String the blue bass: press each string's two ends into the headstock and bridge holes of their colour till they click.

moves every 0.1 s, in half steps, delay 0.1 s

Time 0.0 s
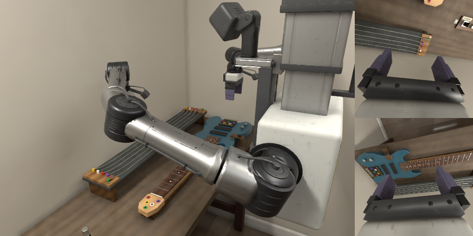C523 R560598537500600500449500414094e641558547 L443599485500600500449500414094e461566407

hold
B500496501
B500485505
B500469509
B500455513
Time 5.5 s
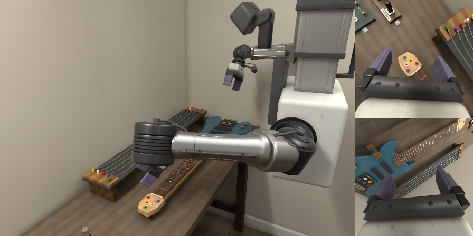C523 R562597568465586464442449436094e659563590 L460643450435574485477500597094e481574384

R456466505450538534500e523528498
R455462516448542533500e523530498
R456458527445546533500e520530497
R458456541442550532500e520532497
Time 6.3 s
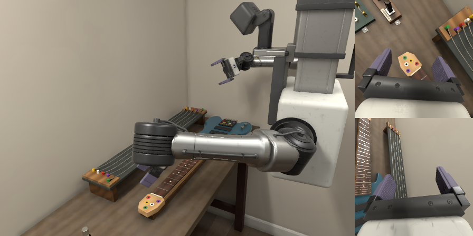C523 R545581582409521464466412533094e667576590 L460643450435574485477500597094e482574384

R485492605435560523500
R493510612434560518500
R501526613436560514500
R507542611435560510500
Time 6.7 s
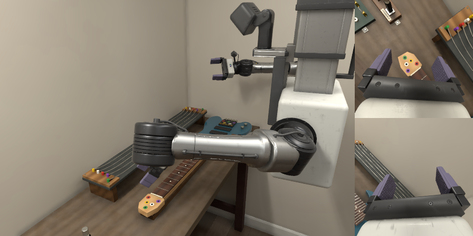C523 R542581605400498502502437578094e669583591 L460643450435574485477500597094e482574384

R515558605438560506500e498532507
R522572598440558502500e493530508
R527584584443556497500e491528509
R530592572446554495500e488524511
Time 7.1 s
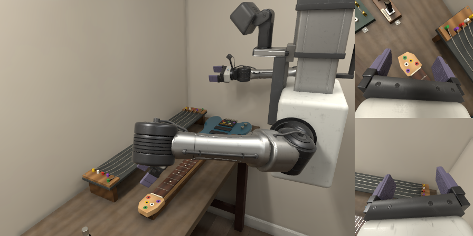C523 R545593626410505543540476588094e668590592 L460643450435574485477500597094e482574384

R535596558450552492500e487520509
R537596544452550488500e486518508 Le500500500
R541594532457546485500e485516506
R541588522460542482500e486514508 Le500498500
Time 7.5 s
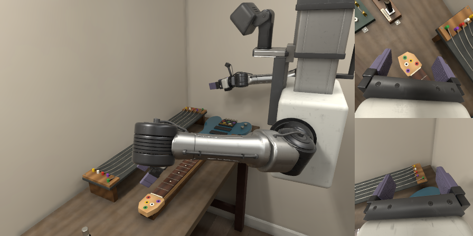C523 R553613638431531566570502572094e665595593 L460643450435574485477500597094e482574384

R541584512463538483500e485510506
R540572503467536482500e486506505
R540568498471532481500e488508504
R538558494475528483500e490508503
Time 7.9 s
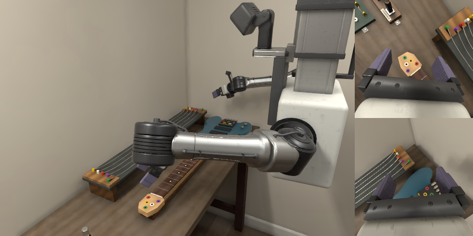C523 R561630640456556570587508548094e662597595 L460643450435574485477500597094e482574384

R534548492478524484500e490504503
R530538490484520485500e490500503
R526530491487516485500e491500501
R521524492489514488500e493502500
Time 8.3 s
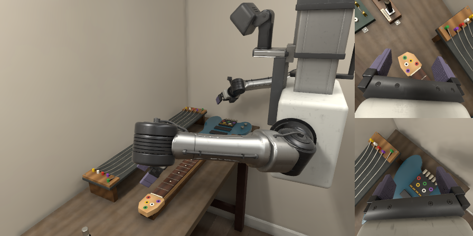C523 R568640638474570567594503533094e661598596 L460643450435574485477500597094e482574384

R515516494492510493500e496504501
R509510496495506496500
hold
hold
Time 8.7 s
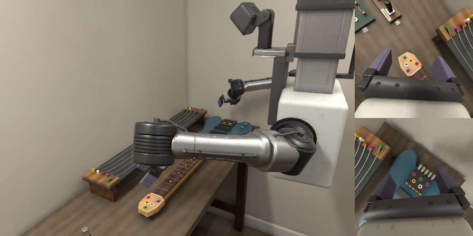C523 R571643637482574565596500527094e660599596 L460643450435574485477500597094e482574384

R467498519500500500472 L467498519500500500472
R432498540 L432498540
R404494555500500500500 L407496556
R403494556e392464529 L404496558
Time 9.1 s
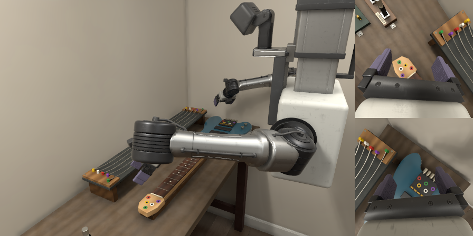C523 R562643642482574565596500526086e653596599 L451643455435574484477500597094e481574387

R403498556e386464524 L401496558
R399494559e383468516 L399494559
R403496556500500500500 L403496556
R411496551 L412496552
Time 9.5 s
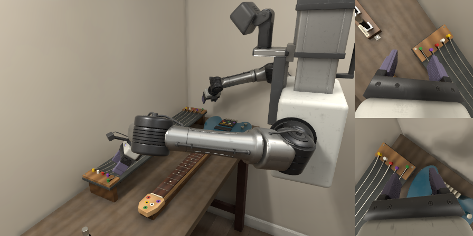C523 R542642654483574564597500526066e629589604 L430642467435574484477500597066e479576399

R430498539 L431496541e499512556
R451498528 L452496530
R476500515 L476500515
hold
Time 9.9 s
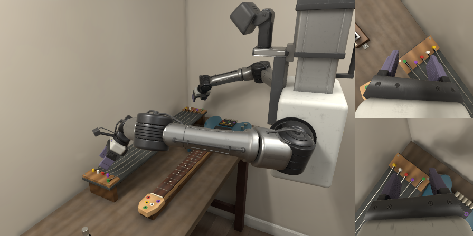C523 R528641662483575564597500526066e611587604 L417641475435574484477500597066e478579411

R500500500
hold
hold
hold
R496518501500500500460 L496516505500500500460
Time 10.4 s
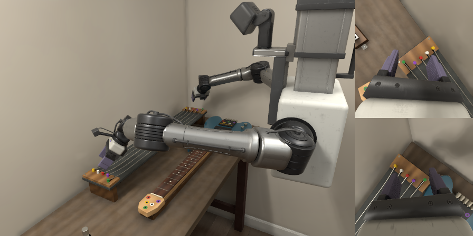C523 R528641662483574564597500526066e610587604 L417642475435574485477500597066e478580412

R488534501 L494532512
R487544502 L493544515
R488542501 L494542512
R493540500 L496538508
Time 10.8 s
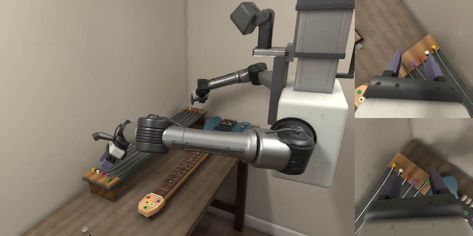C523 R526648662483574564597500526061e607589604 L416648477435574485477500597049e478584414

R496534498 L498534504
R497530500 L498530501
R498526501 L500528503
R500520500 L500520500
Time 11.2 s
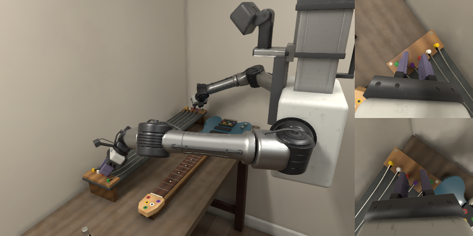C523 R525655662483574564597500526026e604592603 L415655478435574485477500597026e478589417

R502514499 L500514500
hold
R500502500 L500502500
hold
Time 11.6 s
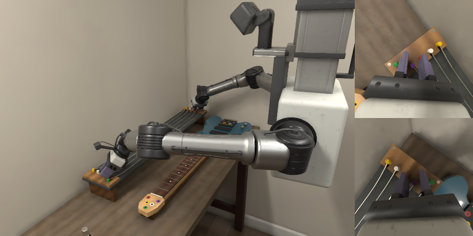C523 R525658662483574564597500526026e604594603 L415658478435574485477500597026e478591418

hold
hold
hold
R500500500500500500474 L500500500500500500474
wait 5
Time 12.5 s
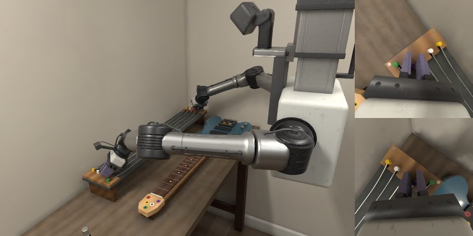C523 R525658662483574564597500526011e604594603 L415658478435574485477500597011e478591417

hold
hold
R500492500 L500492500
R500478500 L500478500
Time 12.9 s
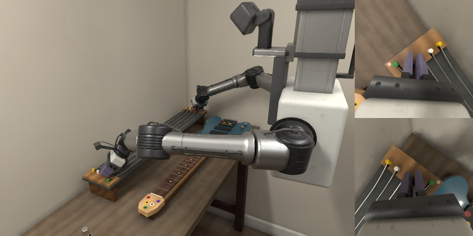C523 R525658662483574564597500526010e604594603 L415658478435574485477500597009e478591417

R504468499e511480502 L504468499e501476494
R512466493 L512466493e500468490
R531472485 L533472484
R554480473 L553480471
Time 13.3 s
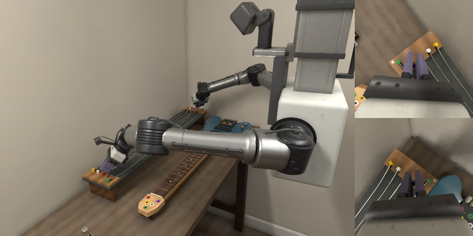C523 R527651661482574564596500526010e606591604 L417651477435574485477500597009e478586416

R574492463 L572492462
R588502458 L585504457
R593512454 L590514454
R598522451 L592520453e503490456
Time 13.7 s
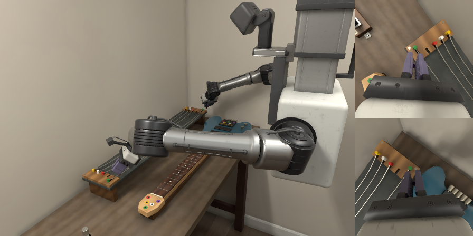C523 R543650653482574565596500526010e623590605 L433650470435574485477500597009e478581406

R598526451 L592524453
R599528452 L593528454
R599528452 L593532454
R599530452 L590532454
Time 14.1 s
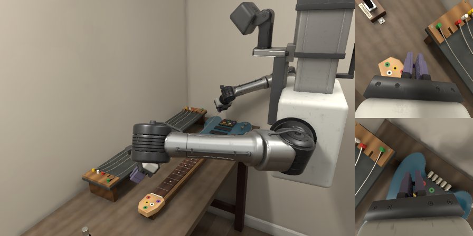C523 R563655643482574564596500526010e645595601 L452655460435574485477500597009e478580397

R587530456 L579530459
R568530465 L564530468e499536481
R545530477 L542530479e498544484
R525530489 L523532488
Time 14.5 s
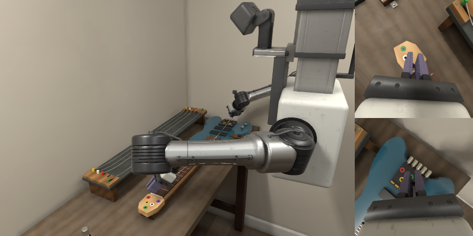C523 R580661635482574564596500526010e663599595 L467661452435574485477500597009e478585392

R509526496 L509526496
R500518500 L502520499
R498512501 L498512501
hold
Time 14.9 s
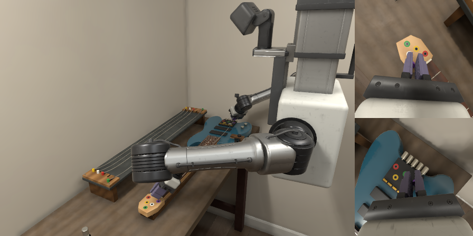C523 R582666634483574564597500526010e664600594 L469666451435574485477500597009e478591391

hold
L500500500
hold
R500502500 L500502500
R499506498 L500506500
R499510498 L500508500
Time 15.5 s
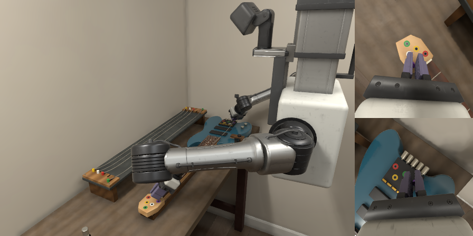C523 R582667634483575564597500526010e664600594 L469667452435574485477500597009e478591391

R500512500 L500510500
R500512500 L500512500
R502512499 L502512499
R502512499 L502512499
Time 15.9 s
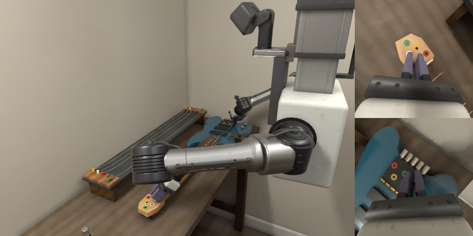C523 R582669634483574564597500526010e663599595 L469668452435574485477500597009e478592392

hold
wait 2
R502504499 L502506499
R502502499500500500510 L502502499502500499510
R500502500500500500507 L500502500502500499507
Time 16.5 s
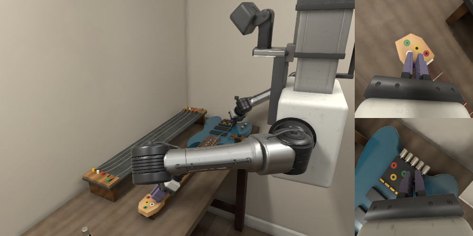C523 R582669634483574565597500526010e663600595 L469669452434574484477500597009e478593392

hold
hold
hold
R500500500
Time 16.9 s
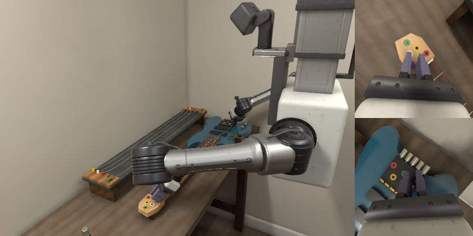C523 R582670634483574565597500526017e662600595 L469669452435574485477500597016e478593391

R500496500 L500498500
R500486500 L502488499
R499476498 L503478500
R499478498 L503480500
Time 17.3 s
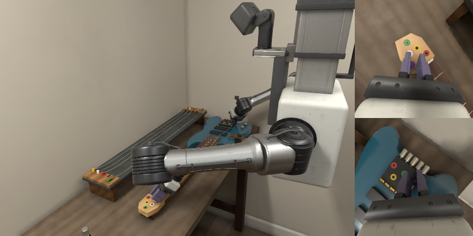C523 R582669634483574565597500526017e663599595 L469668451435574485477500597016e478592391

R502488499 L500488500
hold
R500498500
hold
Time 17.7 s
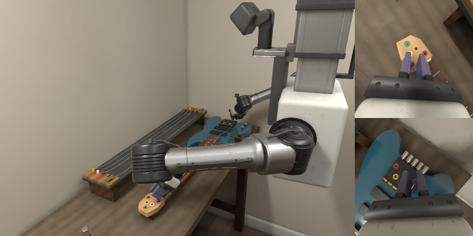C523 R582666633483574565597500526017e664599594 L469665451435574485477500597016e478591390

R498500501500500500483 L500500500499500498484
hold
L500500500500500500500
hold
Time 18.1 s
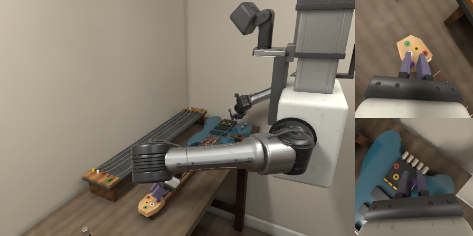C523 R581665634483574565597500526015e664599594 L469665451435575485477500597016e478591390

hold
hold
hold
hold
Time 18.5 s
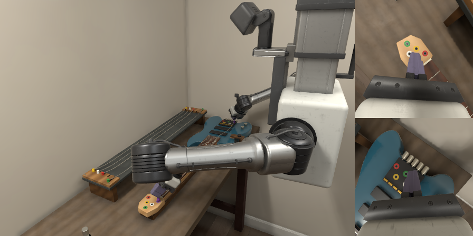C523 R582665634483574565597500526000e664599594 L469665451435575485477500597000e478591390

R500504500 L500504500
R500510500 L500510500
R502514499 L500514500
R503514498 L502514499
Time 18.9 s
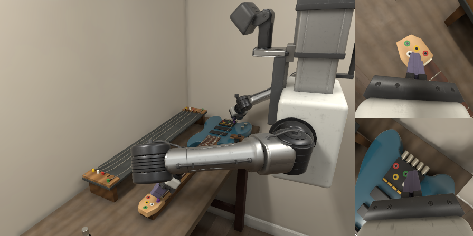C523 R581667634483574565597500526000e664599594 L469666451435575485477500597000e478591391

R505514496 L503516498
R508518497 L505522494
R509520496 L505524494
R509522496 L504526492
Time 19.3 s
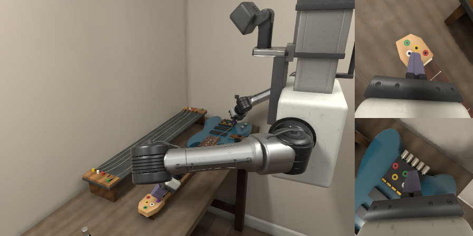C523 R581668634482574565597500526000e663599594 L470667452435574485477500597000e478592391

R510524493 L502524493
R510524493
hold
L505522494
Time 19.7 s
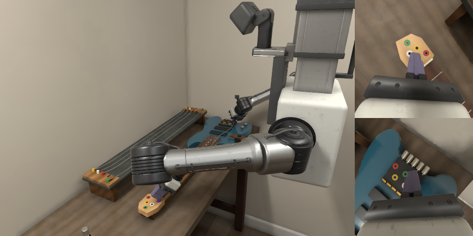C523 R581668634482573566597500526000e664599594 L469668451434574485477500597000e478593391

hold
hold
R506512495 L503510498
R502500499 L500498500
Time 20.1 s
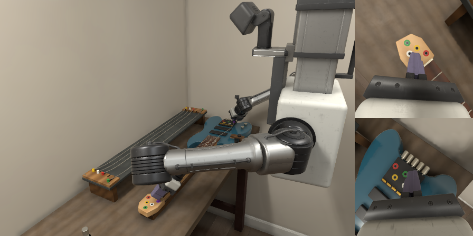C523 R581668634482573566597500526000e664599594 L469668451434574485477500597000e478593391

R497484500 L497482502
R491468504499500498526 L489468505500500500526e500470497
R469460515 L471460514
R450462527 L453462524
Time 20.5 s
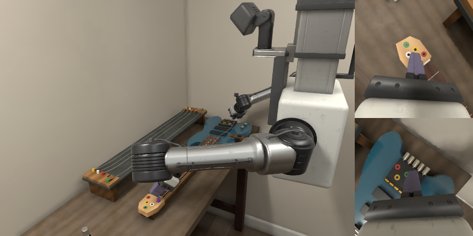C523 R580663634483574565597500526000e664599594 L468663452435574485477500597000e478590391

R430466536 L435466533
R416468544 L421466541
R407468548 L413468544
R404470548 L411470545
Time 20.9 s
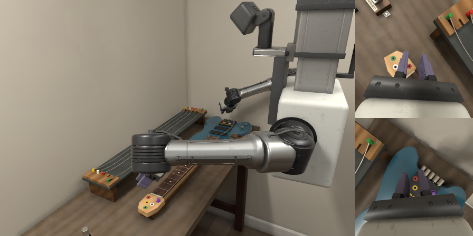C523 R565656642483574565597499526026e652597599 L454656459435574484477500597026e478585393

R405472547 L413474544
R407476548 L411476545e499490543
R408482547e403486509 L411482545
R410488546e402484505 L413488547
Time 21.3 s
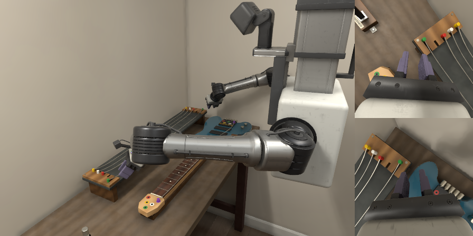C523 R545651652483574565597499526026e632594604 L435651469435575484477500597026e477583401

R410494546 L413496547
R414502545 L414502545
R427508539 L424508538
R441512531 L438512530
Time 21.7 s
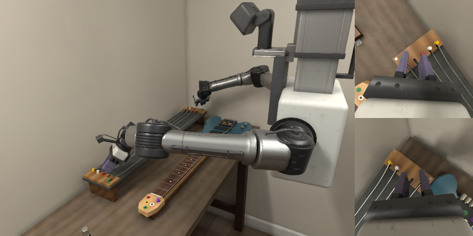C523 R527650662483574565597499526026e610593604 L417650478435575484477500597026e477586413

R461520521 L460520520
R478524511 L479526513
R494528505 L494528505
R498526501 L498528501
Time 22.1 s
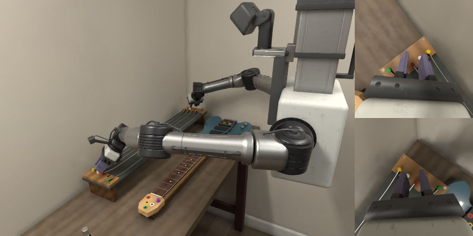C523 R519654666483574565597499526026e598596602 L409653482435575484477500597026e478592422

R501520502 L499520498
R500514500 L500514500
R500508500
hold
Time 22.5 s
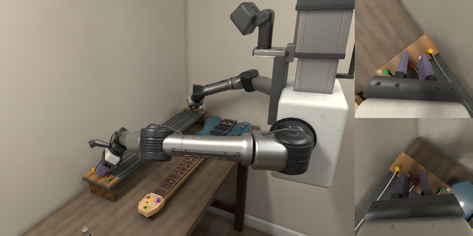C523 R519658666483574565597499526026e597598602 L409657482435574484477500597026e478595423

hold
R500500500498500501474 L500500500500500500474
hold
R501500502500500500500
hold
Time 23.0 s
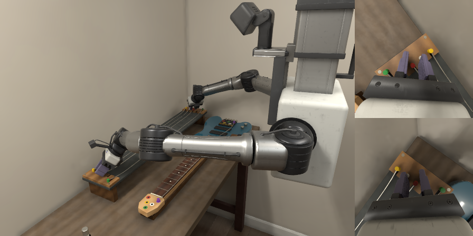C523 R519658666482574564597500526024e597598602 L409657482435574484477500597021e478595423

hold
hold
R500498500 L500498500
R500488500 L500488500
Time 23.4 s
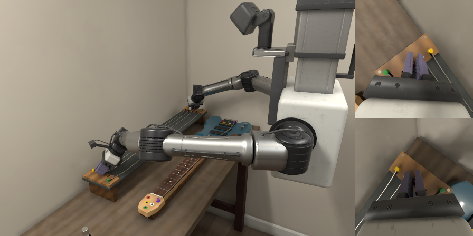C523 R519658666483574565597500526010e597598602 L409657482435574484477500597009e478595423

R502474499 L502474499
R508466494 L508466497
R520468490 L517468490e497468482
R540476480 L540476480
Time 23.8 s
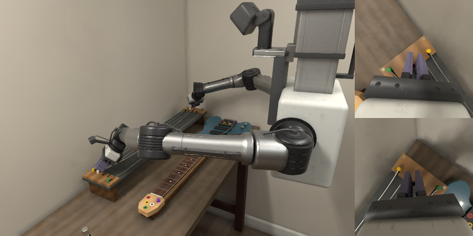C523 R520652665482574565596500526010e599596602 L410652481435574485477500597009e478592421

R562484472e573480511 L560484471
R578494465 L577494459
R588502461 L586502455
R591512458 L590510454
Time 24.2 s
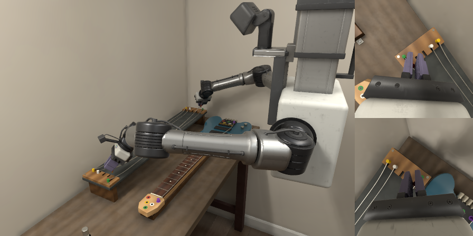C523 R533649659482574565596500526010e613593604 L424649475435574485477500597009e477585411

R590518457 L593520454
R588528458 L593530454e501498454
R587538459 L592536453e502502462
R582542463 L587538456
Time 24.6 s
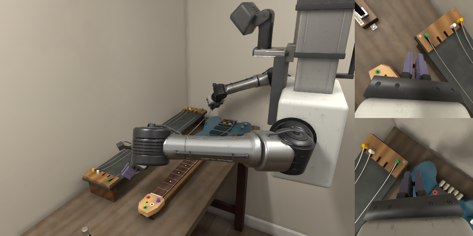C523 R552653650482574565596500526010e634595604 L443653465435574485477500597009e477584400

R571540468 L578540461
R552538477 L558538470
R534536485 L537536480
R517532493 L519532491
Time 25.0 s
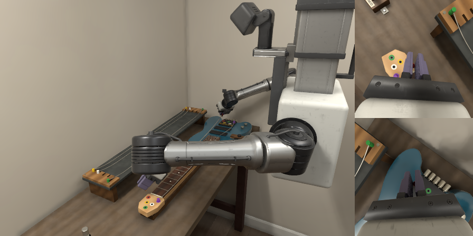C523 R565662644482574565596500526010e647597601 L457661458435574485477500597009e478587394

R506528498 L506530498
R500524500 L500524500
R500520500 L498518501
R500516500 L500516500
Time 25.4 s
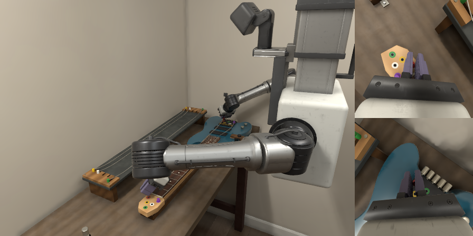C523 R566667643483574565597500526010e647598601 L459667458435574484477500597009e477591395

R502512499 L502514499
R502510499 L500510497
R503512498 L502510496
L502510496
